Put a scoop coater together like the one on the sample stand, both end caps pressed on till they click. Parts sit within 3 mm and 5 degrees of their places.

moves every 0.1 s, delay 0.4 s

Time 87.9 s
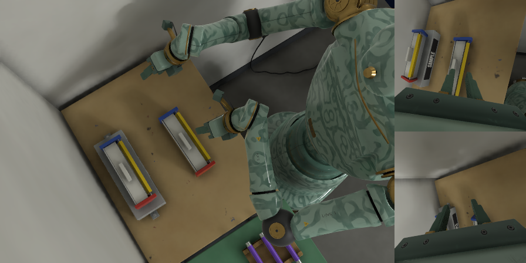C578 R466796357444582488569554549050e543795397 L504805318439579503570553548025e553771246

hold
hold
hold
hold
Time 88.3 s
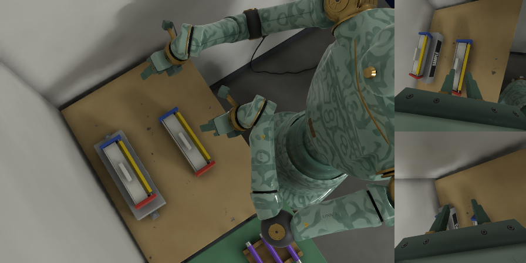C578 R466796357444582488569554549050e543795397 L507798318439579503570553548025e552766246

hold
hold
hold
hold
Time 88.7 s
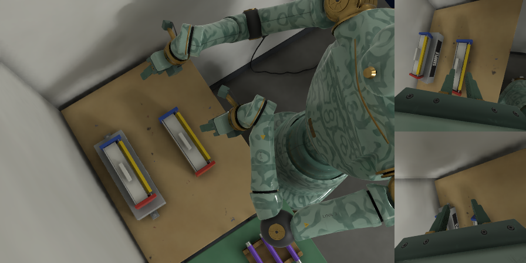C578 R466796357444582488569554549050e543795397 L506798318439579503570553548025e552766246

hold
hold
hold
hold
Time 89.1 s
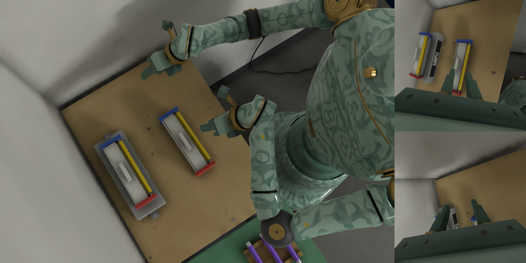C578 R466796357444582488569554549050e543795397 L506798318439579503570553548025e552766246

done
